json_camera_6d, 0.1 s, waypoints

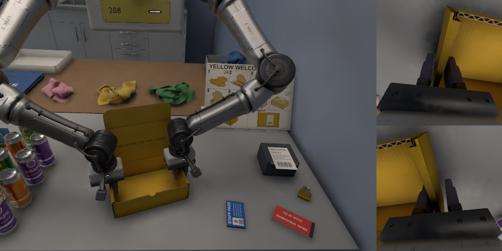R -250 199 746, -6 81 59, -94 16 -31, 24. L -31 163 819, -3 80 60, -94 19 -30, 24. Base. Camera 664, 6 -81 -59
{"right": {"position": [-0.250, 0.199, 0.746], "rotation": [0.346, 0.570, -0.745, -0.936, 0.156, -0.315], "gripper": 0.024}, "left": {"position": [-0.031, 0.163, 0.819], "rotation": [0.351, 0.569, -0.744, -0.936, 0.188, -0.298], "gripper": 0.024}, "base": [0.000, 0.000, 0.000]}

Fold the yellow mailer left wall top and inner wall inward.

{"right": {"position": [-0.257, 0.164, 0.708], "rotation": [0.352, 0.567, -0.745, -0.934, 0.161, -0.318], "gripper": 0.040}, "left": {"position": [-0.019, 0.137, 0.788], "rotation": [0.347, 0.569, -0.745, -0.937, 0.187, -0.294], "gripper": 0.064}, "base": [-0.001, 0.000, 0.000]}
